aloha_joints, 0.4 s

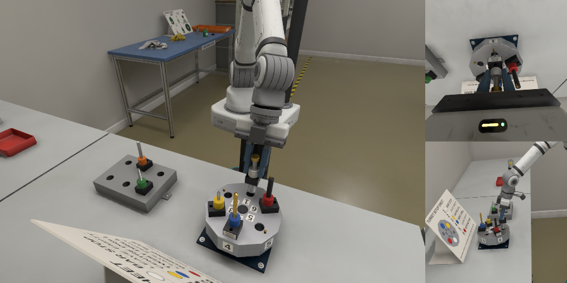R joints -37 24 101 -13 38 35, 545 328 158, 31 6 -95, -20 98 0, 24. Torso joints 485. Camera 943 513 529, -65 -51 -56, -61 79 -1
[-0.647, 0.420, 1.771, -0.221, 0.671, 0.604, 0.22, 0.485]

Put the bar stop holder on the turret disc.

[-0.643, 0.423, 1.776, -0.222, 0.662, 0.602, 0.00, 0.485]
